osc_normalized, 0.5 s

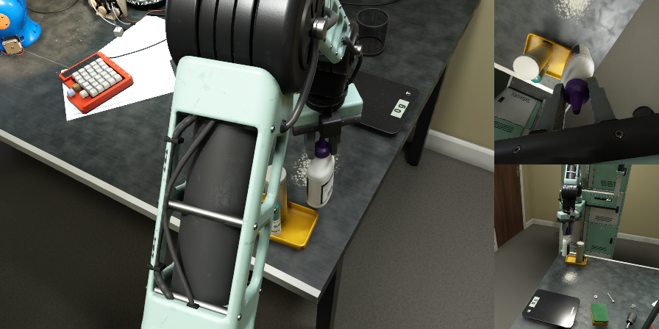R 717 -21 217, 0 0 -100, 68 -73 0, 29. Camera 194 -252 885, 50 38 -78, 52 -85 -8

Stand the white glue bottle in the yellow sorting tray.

[-0.201, 0.058, -0.151, 0.001, -0.001, 0.010, 0.65]
